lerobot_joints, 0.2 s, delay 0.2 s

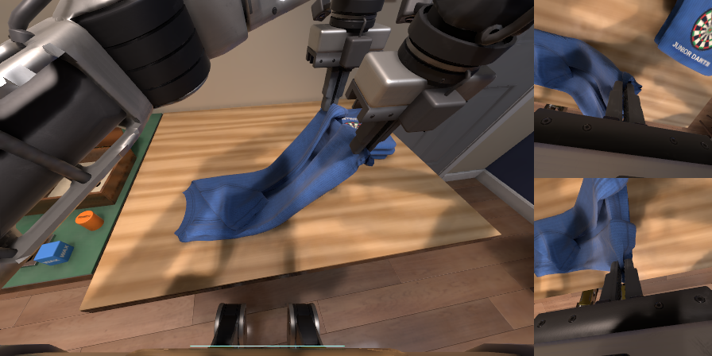R joints 131 49 -99 130 -69 85 70, 336 -147 1030, 25 4 -97, 15 -99 -1, 7. L joints 106 -19 -79 39 95 -105 -111, 468 -127 1029, 0 0 -100, 16 -99 0, 4. Torso joints 330. Base. Head 0 49. Camera 118 0 1200, 66 0 -75, 0 -100 0
{"right_j1.pos": 130.8, "right_j2.pos": 49.2, "right_j3.pos": -99.1, "right_j4.pos": 129.8, "right_j5.pos": -69.3, "right_j6.pos": 85.3, "right_j7.pos": 70.2, "right_grip.pos": 7, "left_j1.pos": 105.6, "left_j2.pos": -19.5, "left_j3.pos": -78.7, "left_j4.pos": 38.6, "left_j5.pos": 94.7, "left_j6.pos": -105.1, "left_j7.pos": -110.7, "left_grip.pos": 4, "t1.pos": 330.1, "forward.pos": 0.0, "left.pos": 0.0, "turn_left.pos": 0.0, "pan.pos": -0.1, "tilt.pos": 48.7}

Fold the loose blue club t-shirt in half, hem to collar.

{"right_j1.pos": 131.3, "right_j2.pos": 48.5, "right_j3.pos": -99.6, "right_j4.pos": 129.7, "right_j5.pos": -69.1, "right_j6.pos": 84.7, "right_j7.pos": 70.7, "right_grip.pos": 6, "left_j1.pos": 105.8, "left_j2.pos": -18.2, "left_j3.pos": -79.5, "left_j4.pos": 40.6, "left_j5.pos": 95.8, "left_j6.pos": -104.8, "left_j7.pos": -109.9, "left_grip.pos": 6, "t1.pos": 330.3, "forward.pos": 0.0, "left.pos": 0.0, "turn_left.pos": 0.0, "pan.pos": 0.0, "tilt.pos": 48.7}
